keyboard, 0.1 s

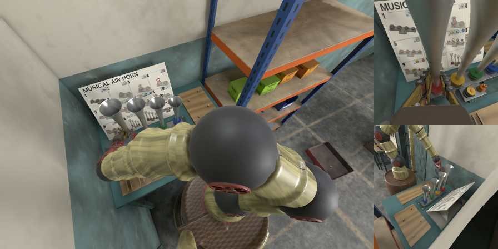R -278 652 342, -16 62 77, 98 1 19, 21. Camera 783, 0 86 51, 100 0 0

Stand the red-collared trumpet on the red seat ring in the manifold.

> f1 x10
